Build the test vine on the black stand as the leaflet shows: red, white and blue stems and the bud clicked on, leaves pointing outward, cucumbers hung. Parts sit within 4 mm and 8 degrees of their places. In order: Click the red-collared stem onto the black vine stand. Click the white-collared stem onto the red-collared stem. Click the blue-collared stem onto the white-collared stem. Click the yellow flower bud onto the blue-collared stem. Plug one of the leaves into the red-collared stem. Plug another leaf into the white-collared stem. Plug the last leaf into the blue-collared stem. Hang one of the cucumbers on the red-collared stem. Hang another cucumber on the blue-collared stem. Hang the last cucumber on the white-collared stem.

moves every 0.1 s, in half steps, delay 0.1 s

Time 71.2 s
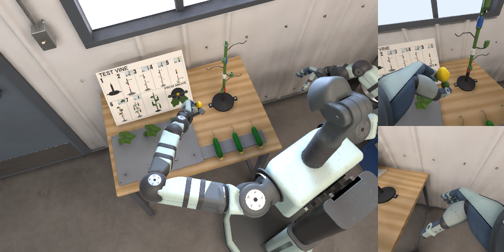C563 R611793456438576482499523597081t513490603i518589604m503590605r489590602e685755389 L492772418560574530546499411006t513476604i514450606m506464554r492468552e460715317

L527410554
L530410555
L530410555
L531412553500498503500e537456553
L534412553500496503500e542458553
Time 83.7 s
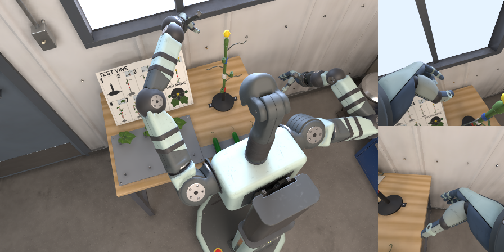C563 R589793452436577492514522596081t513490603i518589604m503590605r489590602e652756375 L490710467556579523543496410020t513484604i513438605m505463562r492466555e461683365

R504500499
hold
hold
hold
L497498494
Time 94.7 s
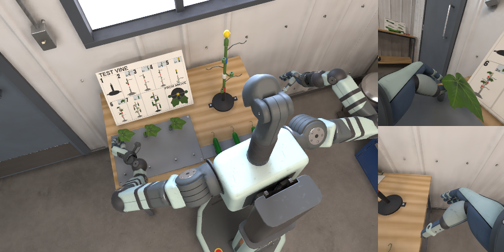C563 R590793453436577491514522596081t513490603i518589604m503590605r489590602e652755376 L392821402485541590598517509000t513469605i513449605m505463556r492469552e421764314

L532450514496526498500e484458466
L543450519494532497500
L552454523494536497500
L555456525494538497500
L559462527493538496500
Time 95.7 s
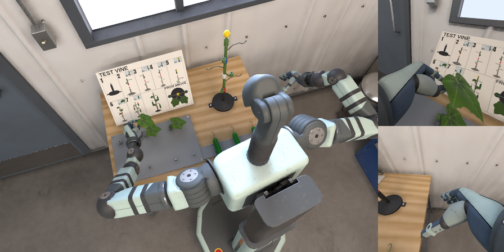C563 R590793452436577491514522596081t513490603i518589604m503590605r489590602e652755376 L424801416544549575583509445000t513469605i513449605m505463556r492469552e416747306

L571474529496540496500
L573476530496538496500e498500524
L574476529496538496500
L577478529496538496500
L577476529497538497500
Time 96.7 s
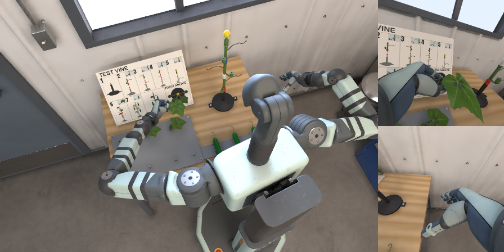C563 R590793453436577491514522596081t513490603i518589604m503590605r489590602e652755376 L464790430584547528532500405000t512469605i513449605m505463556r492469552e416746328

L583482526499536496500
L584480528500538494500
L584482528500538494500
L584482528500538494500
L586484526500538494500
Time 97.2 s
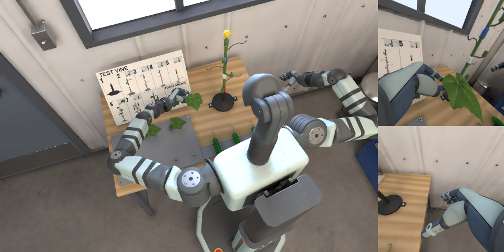C563 R590793453436577491514523596081t513490603i518589604m503590605r489590602e652755376 L486786437590543498498499400000t512469605i513449605m505463556r492469552e423745348

L584486528500536494500
L586486529503536494500
L583490529503534494500
L576492530502532493500
L562496527500526494500
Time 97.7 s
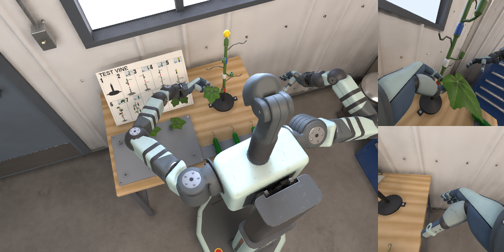C563 R590793453436577491514523596081t513490603i518589604m503590605r489590602e652755376 L508783445587538469466501406000t512469605i513449605m505463556r492469552e439745369

L549500522500520497500
L528502515501510499500
L514500506501504499500
hold
L500500497
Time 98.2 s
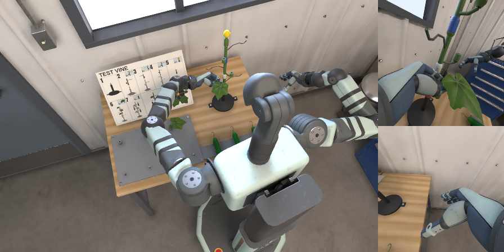C563 R590793453436577491514523596081t513490603i518589604m503590605r489590602e652755376 L516783448584537461457502410000t512469605i513449605m505463556r492469552e449746377

hold
hold
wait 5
L499498496
hold
hold
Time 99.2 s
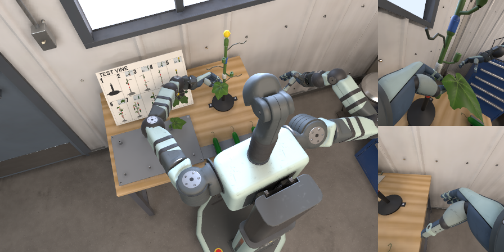C563 R590793453436577491514523596081t513490603i518589604m503590605r489590602e652755376 L515784448584537461457502410000t512469605i513449605m505463556r492469552e449746377

L499498496500502500500
hold
L499498499
L501500501503500500500
L504500504507500499500
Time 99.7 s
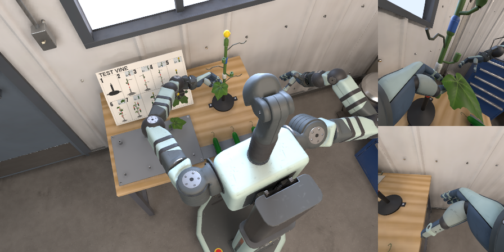C563 R590793453436577491514523596081t513490603i518589604m503590605r489590602e652755376 L515784449584537461457502410000t512469605i513449605m505463556r492469552e450746377

L506502506508500500500
L506502506508502500500
L503502503
L501504499
L499504499
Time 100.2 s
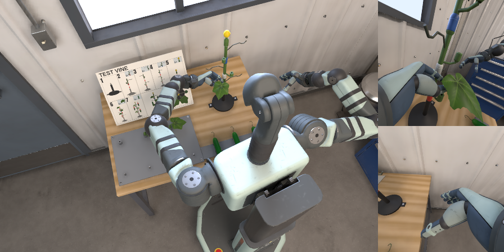C563 R590793453436577491514523596081t513490603i518589604m503590605r489590602e652755376 L517785451584539462456507411000t512469605i513449605m505463556r492469552e452747378

L499506496
L499506496
L500506497
L500504497
L500504497
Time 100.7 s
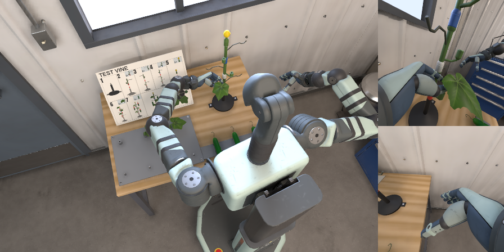C563 R590793453436577491514523596081t513490603i518589604m503590605r489590602e652755376 L517787450584539462456507411000t512469605i513449605m505463556r492469552e453748379

hold
hold
hold
L499500496
L499504496
L499508496
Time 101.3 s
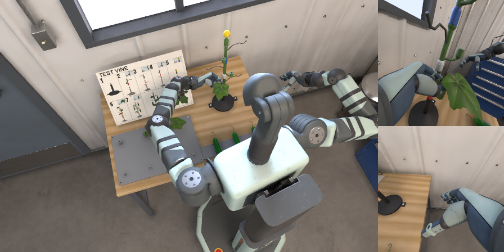C563 R590793453436577491514523596081t513490603i518589604m503590605r489590602e652755376 L517787450584539462456507411000t512469605i513449605m505463556r492469552e453748379

L500512497
L500512497
L500512497
L499508496
L499506496
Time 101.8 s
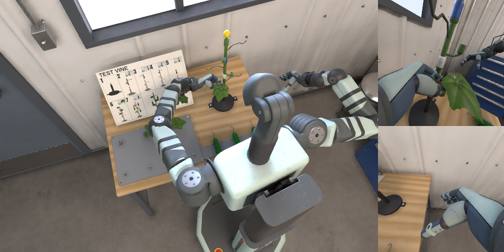C563 R590793453436577491514523596081t513490603i518589604m503590605r489590602e652755376 L517791450584539462456507411000t512469605i513449605m505463556r492469552e455750379

hold
hold
hold
Lt501495499i501505499
Lt499500500i500501500
Lt500501500i500499500
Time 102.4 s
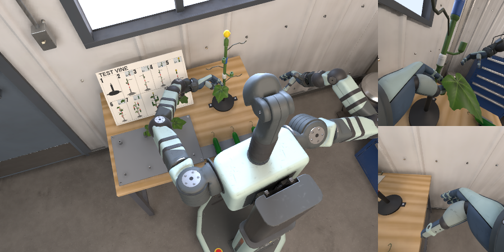C563 R590793453436577491514523596081t513490603i518589604m503590605r489590602e652755376 L517791450584539462456507411001t512469605i513448606m505463556r492469552e455750379

hold
Lt500501500i500499500
Li500499500
Lt500505500i499495500
Lt500508499i499494499m500501503r500499502
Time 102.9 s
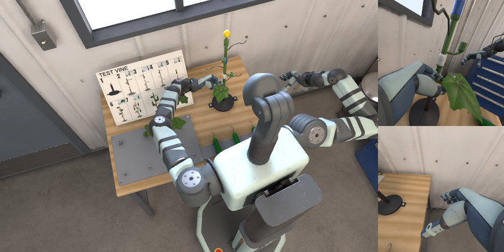C563 R590793453436577491514523596081t513490603i518589604m503590605r489590602e652755376 L516791450584539462456507411004t512471605i513446606m505463555r492469552e455750379

Li500496499m500501504r500498502
Li500499500m500500504r500498502
Li500502500m500500504
Lt501500500m500500502r500500501
L497498497m500500502r500500501
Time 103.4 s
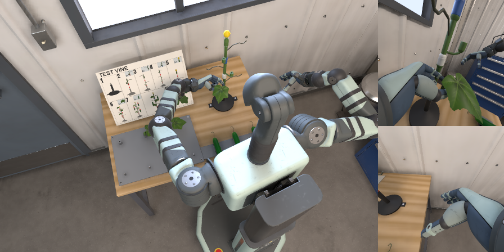C563 R590793453436577491514523596081t513490603i518589604m503590605r489590602e652755376 L516791450584539462456507411012t512478604i513442605m505464561r492466555e455750379

L494496500i500501500
L487492504
L477488508
L466486508501498499500
L457486507503494494500
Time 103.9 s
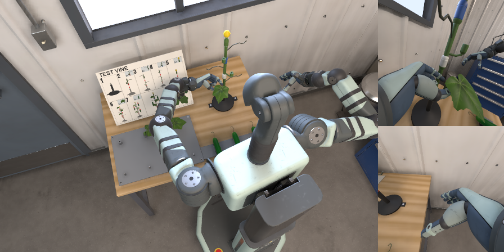C563 R590793453436577491514523596081t513490603i518589604m503590605r489590602e652755376 L513790452584539462456507411012t513478604i513443605m505464562r492467555e456749379

L449492502507488490500
L445500494510484485500
L441508484513478482500
L441514476516476479500
L443518469516474476500
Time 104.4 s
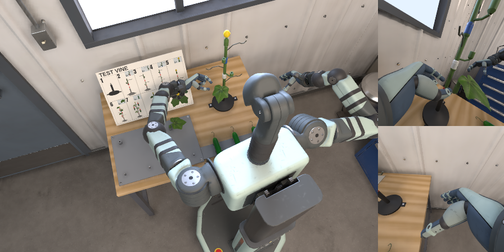C563 R590793453436577491514523596081t513490603i518589604m503590605r489590602e652755376 L498790451593530479473521406012t513478604i513443605m505464562r492467555e445757370

L446520466516472476500
L446520463515472478500
L446520460513470479500e476562423
L447522456510470479500
L447522453509468480500
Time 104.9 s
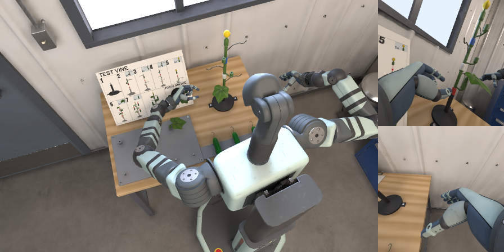C563 R590793453436577491514523596081t513490603i518589604m503590605r489590602e652756376 L486795444599514505500535406012t513478604i513443605m505464562r492467555e436772350

L449520452509468480500
L449522449508466482500
L449522449505466485500
L448520448503464486500
L449520446502464484500
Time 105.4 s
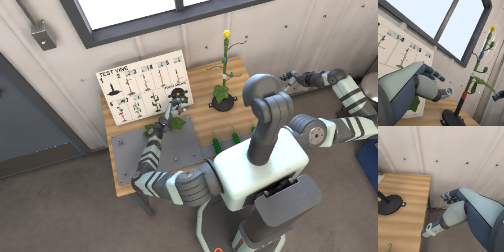C563 R590793453436577491514523596081t513490603i518589604m503590605r489590602e652755376 L472800433594498535533538413012t513478604i513443605m505464562r492467555e435781329

L452520446500464486500
L453520448497464489500
L453518448496464490500e512514434
L455518449495464491500e514510437
L456518451493464493500
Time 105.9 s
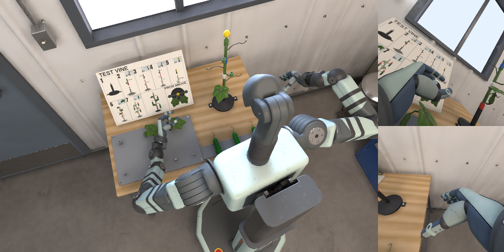C563 R590793453436577491514523596081t513490603i518589604m503590605r489590602e652755376 L459805420576490564563531429012t513478604i513443605m505464562r492467555e438785311

L457518452490464493500
L457520452489464494500
L460518455487464495500
L460518458486464497500
L460518461484464498500
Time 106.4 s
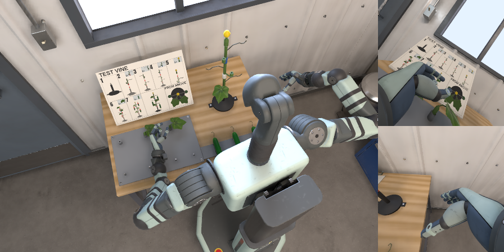C563 R590793453436577491514523596081t513490603i518589604m503590605r489590602e652755376 L447810409551495586585521451012t513478604i513443605m505464562r492467555e439784300

L460518464484466498500
L463518467483466500500
L465520469482466501500
L465520472482468501500
L464520476479468501500
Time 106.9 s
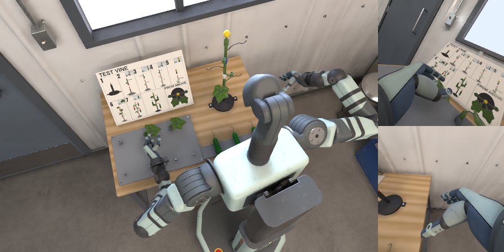C563 R590793453436577491514523596081t513490603i518589604m503590605r489590602e652755376 L436816400522509597596515477012t513478604i513443605m505464562r492467555e441784294

L464520482479468501500
L466522488477468502500e507512513
L470522495480472502500e504512524
L473520504482476501500e505516528
L480516508487480501500e511518526
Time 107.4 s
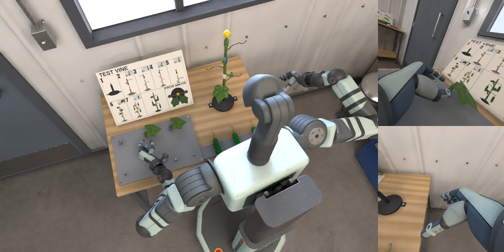C563 R590793453436577491514523596081t513490603i518589604m503590605r489590602e652755376 L426822397495528596599515500012t513478604i513443605m505464562r492467555e442786297

L488512508492488500500
L496506504496494501500
hold
L500498500
hold
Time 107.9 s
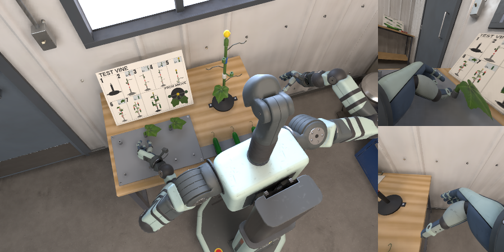C563 R590793453436577491514522596081t513490603i518589604m503590605r489590602e652755376 L423825399487533593598516508012t513478604i513443605m505464562r492467555e443789300

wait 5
L500500500
hold
hold
L500500497
hold
L500502503
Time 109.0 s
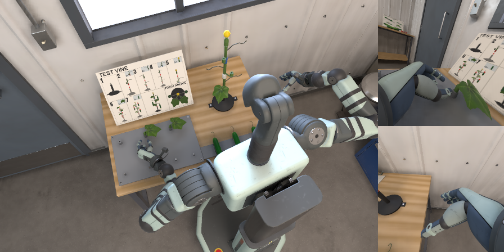C563 R590793453436577491514523596081t513490603i518589604m503590605r489590602e652755376 L423825399488533593598516508012t513478604i513443605m505464562r492467555e444789300

L500504511
L498508521499500501500
L496512528
L496512531500500503500
L498512530
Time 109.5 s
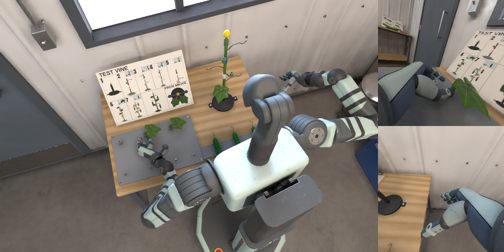C563 R590793453436577491514523596081t513490603i518589604m503590605r489590602e652755376 L423828406487534593598517507012t513478604i513443605m505464562r492467555e445791306

L497510525
L495506521
L497504514
L498504507
hold
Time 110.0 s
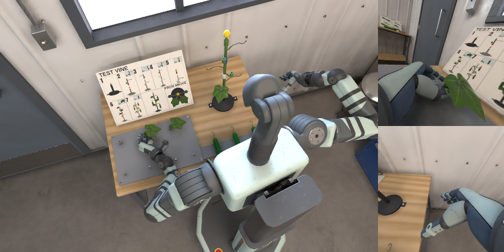C563 R590793453436577491514523596081t513490603i518589604m503590605r489590602e652755376 L422830410487534593598518507012t513478604i513443605m505464562r492467555e447793310

hold
L499498499
hold
Lt500499500i500501500
Lt500496500i500505500
hold
Lt499496500i500505500
Lt500497500i501505500
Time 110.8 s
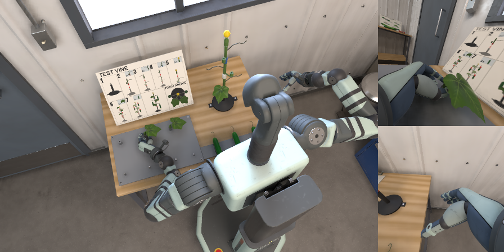C563 R590793453436577491514523596081t513490603i518589604m503590605r489590602e652755376 L422829411487534593598517507006t513474604i513448605m505464562r492467555e447793311

Lt500497500i501505500
Lt500497500i500502500
Lt500496500i500500499
Lt500498499i500505498
Lt501494498i502510497m500500498r500499498
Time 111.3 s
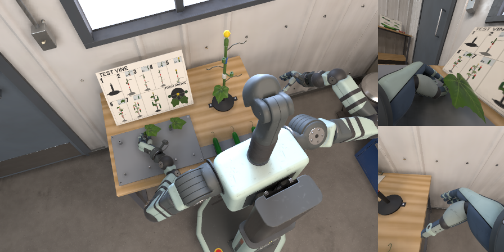C563 R590793453436577491514523596081t513490603i518589604m503590605r489590602e652755376 L422829411487534593598518507002t513471604i513449605m505464562r492467555e447793311

Lt501492497i502512496m500500497r500500497
hold
Lm500500497r500500498
Lr500500498
Lm500500497r500500498
Li502510497r500502500
hold
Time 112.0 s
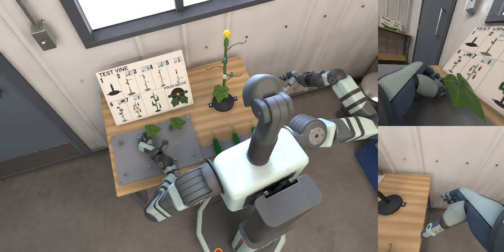C563 R590793453436577491514523596081t513490603i518589604m503590605r489590602e652755376 L422829411487534593598517507001t513471604i514451605m505463556r492467551e447793311

hold
Lr500501501
hold
Lr500501501
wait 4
L501496499
L501490499
L501480499
L501472499e495494491
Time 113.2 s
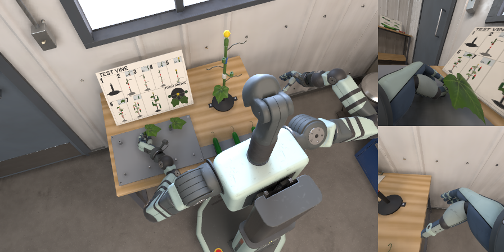C563 R590793453436577491514523596081t513490603i518589604m503590605r489590602e652755376 L422828411487534593598517507001t513471604i514451606m505463556r492469553e446792310

L504464502499504499500e490492490
L513458507499506499500
L527452513499512496500
L543446522497518494500
L557442531499524493500
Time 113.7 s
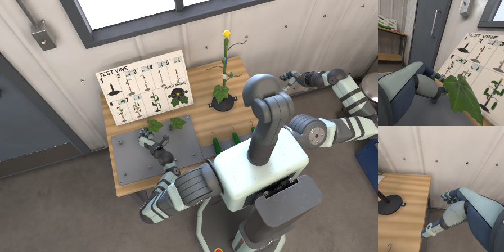C563 R590793453436577491514523596081t513490603i518589604m503590605r489590602e652755376 L430815415498536593599514497001t513472604i514452605m505463556r492469553e442789308

L570442539499528493500
L578442539497528491500e487490512
L584442539497528491500e494496517
L584444539500528492500e495498524
L584448536500528492500e495498530
